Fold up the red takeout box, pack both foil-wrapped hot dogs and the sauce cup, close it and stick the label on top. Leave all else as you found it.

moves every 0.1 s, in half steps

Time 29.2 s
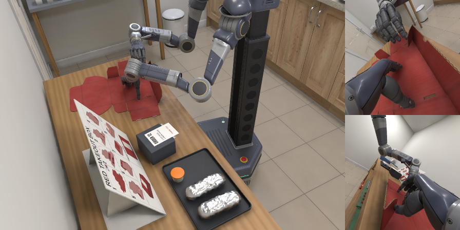C543 R449713575512577437514436425052t516514624i521580625m504581626r488581622l473583609e507714630 L440728542497600502538503407096t515511622i521396625m504393625r488393622l472396603e518689486

R457488550t500499500
R453500569
R448510582t499500500 Lm502511502
R449506586507504502500e454476541
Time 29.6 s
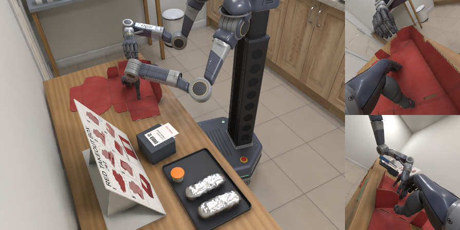C543 R438712589512577437513436425052t516513624i521580625m504581626r488581622l473583609e496710633 L440728542497600502538503407096t515511622i521396625m504394626r488393622l472396603e518689486

R452498582516506503500e459476561
R454496582519506504500e462472570
R457504578519504504500e466468568
R463532567513504501500e477474552 Lt499496501
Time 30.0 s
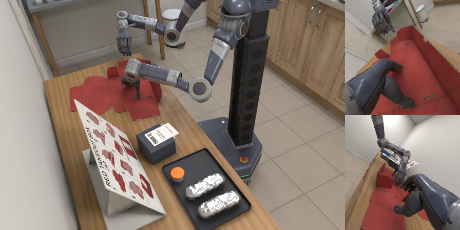C543 R427713607508584446512446417052t515513624i521580625m504581626r488581622l473583609e488704647 L440728542497600502538503407096t515512622i521396625m504394626r488393622l472396603e518690486

R475554552509504501500
R488540530
Lm502510501
hold
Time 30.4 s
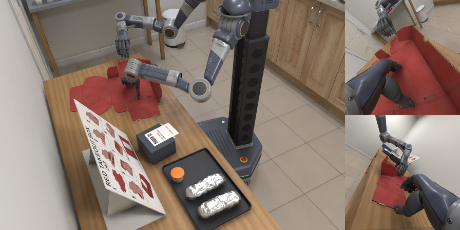C543 R423721615507586449510449415052t515513624i521580625m504581626r488581622l473583609e487702651 L440728542497600502538503407096t515512622i521396625m504394626r488393622l472396603e518690486

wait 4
R501498497
hold
Lm502510503
hold
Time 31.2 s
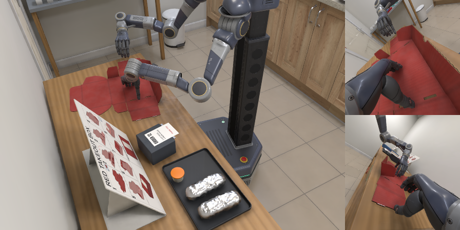C543 R423720615506586449511449415052t515513624i521580625m504581626r488581622l473583609e487702651 L440728542497600502538503407096t515511623i521396625m504394625r488393622l472396603e518689486

hold
hold
Lm503510502
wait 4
R502512495
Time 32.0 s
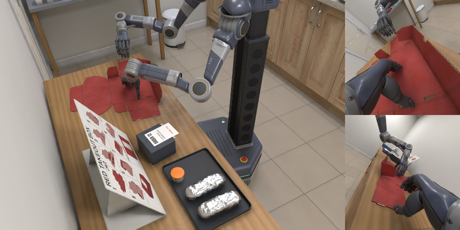C543 R423721615506586449511449415052t515513624i521580625m504581626r488581622l473583609e487702651 L440728542497600502538503407096t515511623i521396625m504394625r488393622l472396603e518690486

R502522493
R503520492
R503510490
R503504486
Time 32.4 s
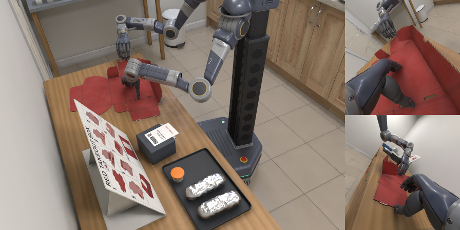C543 R424724613506586449510449415052t515514624i521580625m504581626r488581622l473583609e487703650 L440728542497600502538503407096t515511623i521396625m504394625r488393622l472396603e518690486

R504502483
R505502485
R503500490 Lm502510502
R503494492
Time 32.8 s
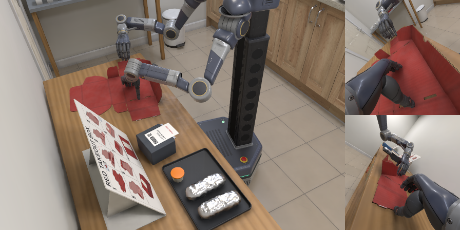C543 R424723612506586450510449414056t514510624i521580625m504581626r488581622l473583609e488703649 L440728542497600502538503407096t515511623i521396625m504394625r488393622l472396603e518690486

R503486492t501505500
R503476492
R503472490t501508500
R503472486t502509500
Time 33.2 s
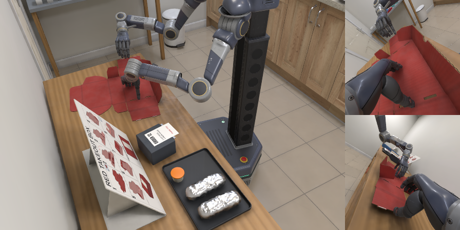C543 R424719611506586450510449414058t514507624i521580625m504581626r488581622l473583609e488703649 L440728542497600502538503407096t515511623i521396625m504394625r488393622l472396603e518690486

R504476483t502511500
R506478481t502513500 Lm502509502
R507480478t502514500
R508482476t502516499
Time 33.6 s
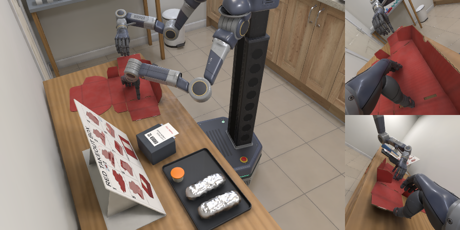C543 R425714608506587450510450414059t514507624i521580625m504581626r488581622l473583609e487703648 L440728542497600502538503407096t515511623i521396625m504394625r488393622l472396603e518690486

R507484474t503517499
R507488474t503518499
R506490476t503519499
R502490495t503518499 Lt500497500
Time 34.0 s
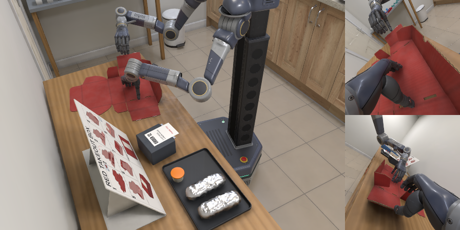C543 R426710606506587451511450414050t515516624i521580625m504581626r488581622l473583609e487703647 L440728542497600502538503407096t515511623i521396625m504394625r488393622l472396603e518690486

R496494517t503515499
R490506531496500500500t501501500 Lm502508502
R492522535496500500500t499491501 Lm502509503
R494534530491500499500t498488501
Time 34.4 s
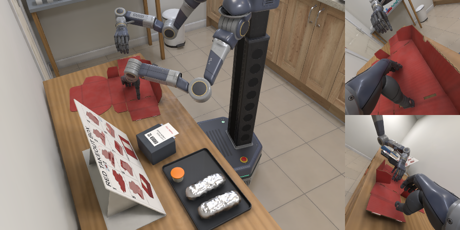C543 R424713612507585448511447416045t516520624i521580625m504581626r488581622l473583609e486702649 L440728542497600502537503407096t515510623i521396625m504393625r488393622l472396603e518689486

R495540527489500500500
R496542523487500499500t499495500
R494540519484500497500 Lm502509502
R498524511
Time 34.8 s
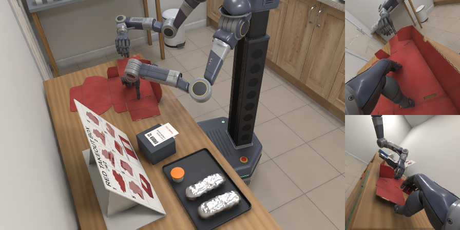C543 R423721616508579439510438422052t515514624i521580625m504581626r488581622l473583609e486701651 L440728542497600502537503407096t515510622i521396625m504394626r488393622l472396603e518690486

R501508504498500501500
hold
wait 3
Lm502508501
hold
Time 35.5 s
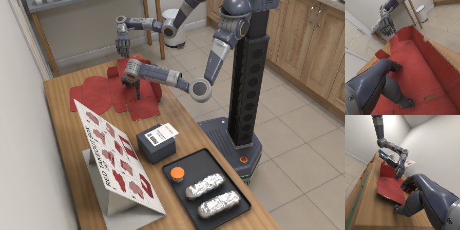C543 R423722617508579439510438422052t515513624i521580625m504581626r488581622l473583609e486701651 L440728542497600503537504407096t515510622i521396625m504394625r488393622l472396603e518690486

hold
Lt501498501
hold
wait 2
R502504489
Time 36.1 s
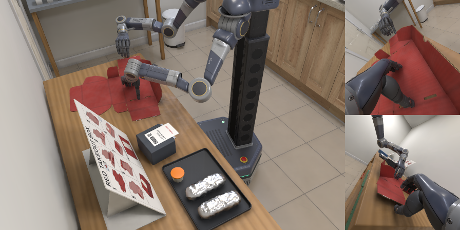C543 R423722617507579439510438422052t515513624i521580625m504581626r488581622l473583609e486701651 L440728542497600502537503407096t515510623i521396625m504394625r488393622l472396603e518690486

R504508477
R506506470
R508498471
R508482476 Lm502507502
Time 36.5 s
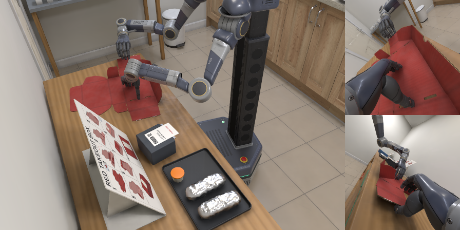C543 R425722611508579439510439422053t515513624i521580625m504581626r488581622l473583609e487703648 L440728542497600502537503407096t515510623i521396625m504394625r488393622l472396603e518690486

R506466481 Lm502507503
R507456478
R510454469
R512460457t500501500
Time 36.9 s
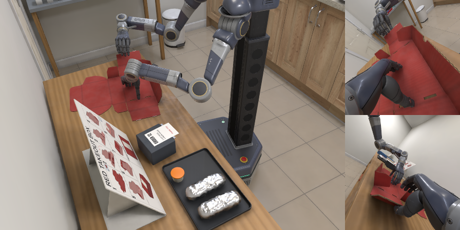C543 R426713605507579439510439422054t515511624i521580625m504581626r488581622l473583609e488704646 L440728542497600503537503407096t515510623i521396625m504394626r488393622l472396603e518690486

R513468450
R513468450t501503500
R513468455t501504500
R513470455t501505500
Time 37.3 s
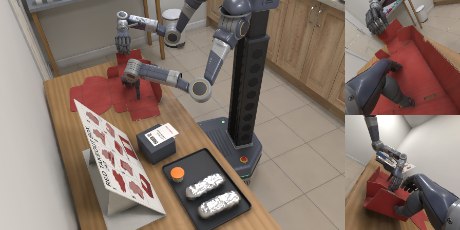C543 R429706595507579439510439422054t515511624i521580625m504581626r488581622l473583609e490706643 L440728542497600503537504407096t515510623i521396625m504394626r488393622l472396603e518690486

R514474452e503502492
R514478448t501505500 Lt501498500
R514484448
R513490450
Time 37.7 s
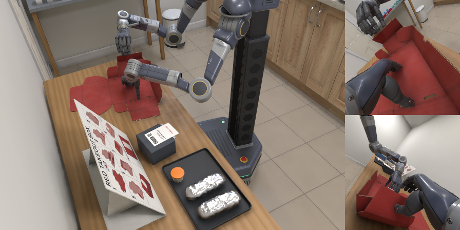C543 R432701584507579439510439422050t515516624i521580625m504581626r488581622l473583609e490706640 L440728542497600503537504407096t515509623i521396625m504393626r488393622l472396603e518690486

R512496453t501501500
R513500455t501499500 Lt502498501m501507501
R512504459
R507504474t500497500
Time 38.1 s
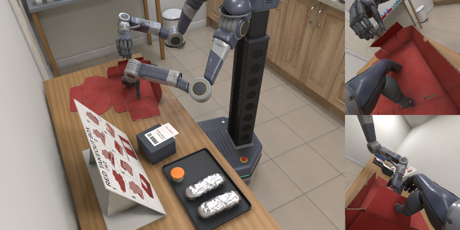C543 R434700575508579439510439422049t515517624i521580625m504581626r488581622l473583609e492707637 L440728542497600502537503407096t515510623i521396625m504394625r488393622l472396603e518689486

Rt500496500
Lm502507502
Rt500496501 Lt502498500
Rt500496501
hold
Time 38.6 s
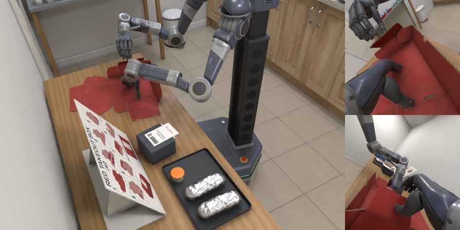C543 R434700575508579439510439422051t515514625i521580625m504581626r488581622l473583609e492708637 L440728542497600502537503407096t515509623i521396625m504393625r488393622l472396603e518689486

Rt500497500
hold
Lt502499501
hold
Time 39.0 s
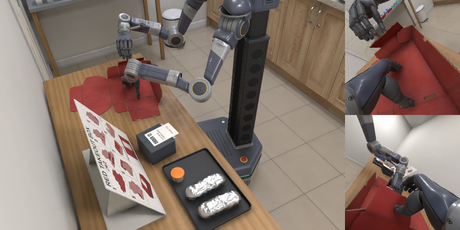C543 R434700575508579439510439422053t515513625i521580625m504581626r488581622l473583609e492708637 L440728542497600502537503407096t515510623i521396625m504393625r488393622l472396603e518689486

hold
hold
Lt502498500
Rt501499500
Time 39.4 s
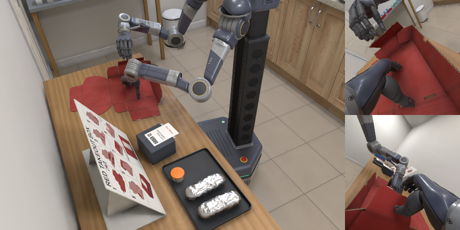C543 R434700575508579439510439422053t515512625i521580625m504581626r488581622l473583609e492708637 L440728542497600502537503407096t515510623i521396625m504394625r488393622l472396603e518689486

hold
Lm501508503
hold
hold
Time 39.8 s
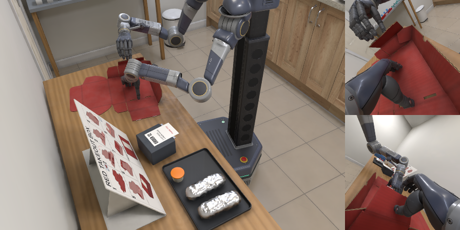C543 R434701575508579439510439422053t515513624i521580625m504581626r488581622l473583609e492708637 L440728542497600502537503407096t515509623i521396625m504393625r488393622l472396603e518689486

hold
hold
Rt501500500
hold
hold
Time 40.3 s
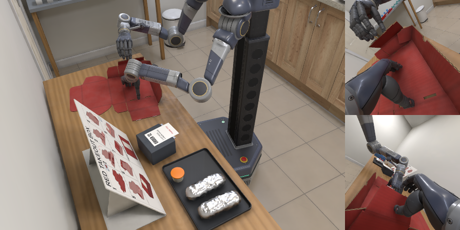C543 R434701575508579439510439422053t515513624i521580625m504581626r488581622l473583609e492708637 L440728542497600503537504407096t515510622i521396625m504393626r488393622l472396603e518690486

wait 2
Lm502508502
hold
R494494528
R483484568
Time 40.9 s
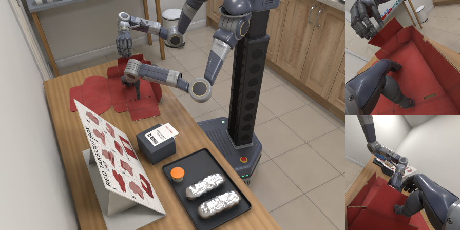C543 R433700579508579439510439422053t516513624i521580625m504581626r488581622l473583609e492707637 L440728542497600503537504407096t515510622i521396625m504393626r488393622l472396603e518690486

R476478590
R476480595500500500500t499499500i500502500m500502500r500502500l500502500 Lm501508502
R482476567508508499500t499490500i500510500m500510500r500510500l500507500 Lm501508501
R489466528517520500500t499482500i500518500m500518500r500519500l500513497
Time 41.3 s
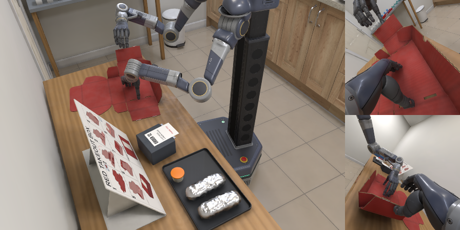C543 R428695596505581442506442419064t515508625i521586626m504586626r488586622l472588609e487704643 L440728542497600503537504407096t516510622i521396625m504394625r488393622l472396603e518690486

R495458504523526500500t500477499i500523499m500523500r500523500l500516494 Lt502498501
R497458499523528500500
R507470497520528497500m500509499
R521486494519528493500l499506497
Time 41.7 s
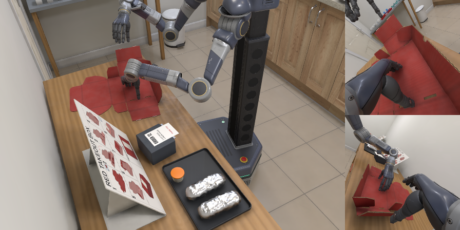C543 R428688596496590456487456411096t515488623i521605625m504606625r488606622l473598605e487703644 L440728542497600502537503407096t515510623i521396625m504394625r488393622l472396603e518689486

R533498490518528491500l499506497
R534500487515530490500l499506497
R533500485515530490500 Lm502507503
R533498485517528489500
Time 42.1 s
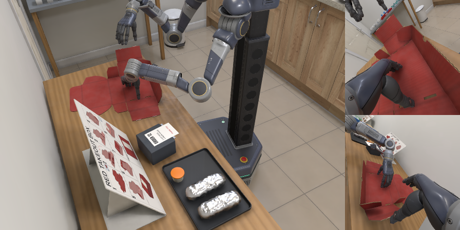C543 R435688594494595469464469412096t515488623i521605625m504606625r488606622l472604602e491706643 L440728542497600502537503407096t515510623i521396625m504394625r488393622l472396603e518689486

R533500485517528489500
R529500487516530492500
R529500485516530492500
R530500482517528489500
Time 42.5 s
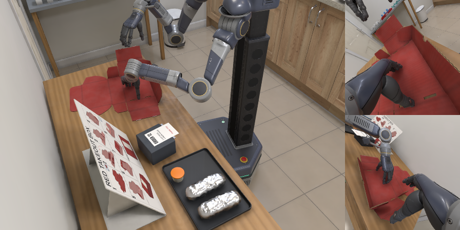C543 R442688592496598483443484420096t515488623i521605625m504606625r488606622l472604602e492707641 L440728542497600502537503407096t516509623i521396625m504393625r488393622l472396603e518689486

R527500481517528489500
R525500482515530490500
R525500480515530490500 Lm501508502
R526500479517528489500e467480491
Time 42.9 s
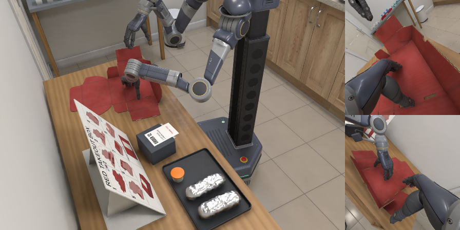C543 R448688588501600496425498434096t515488623i521605625m504606625r488606622l472605602e489705637 L440728542497600502537503407096t515509623i521396625m504394625r488393622l472396603e518689486

R523508476515530490500e465474509
R519520471512532491500e467472525
R519538465509534495500e487488516
R516558458504534499500e516512492
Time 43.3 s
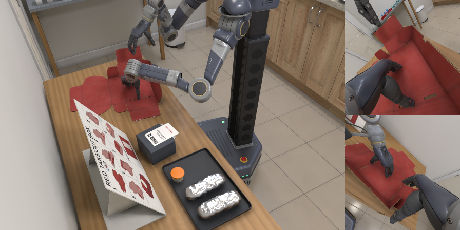C543 R452694581506600503411507455096t515488623i521605625m504606625r488606622l472605602e483701640 L440728542497600503537503407096t515510623i521396625m504394625r488393622l472396603e518689486

R514570452500534500500e533528479
R512574453499534498500e536528478
R508576465500524500500e543528490
R504580483e557532510
